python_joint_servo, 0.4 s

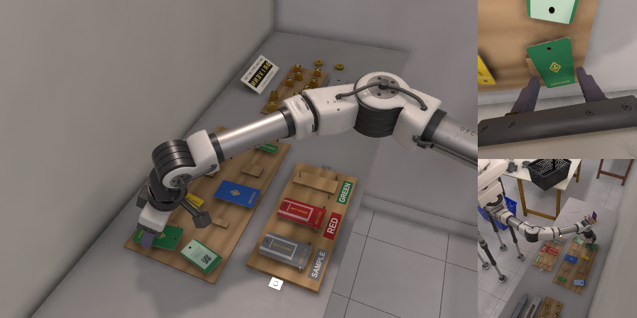R joints 13 97 -100 68 -94 66 40, 914 252 29, 36 12 -93, -32 95 0, 60. Torso joints 611. Camera 463 538 689, 44 -58 -69, -82 -56 -5
arm.servo_j([0.221, 1.693, -1.751, 1.189, -1.632, 1.144, 0.691])
arm.gripper.move(0.060)
torso.move(0.611)

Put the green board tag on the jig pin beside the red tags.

arm.servo_j([0.221, 1.685, -1.757, 1.192, -1.640, 1.134, 0.697])
arm.gripper.move(0.050)
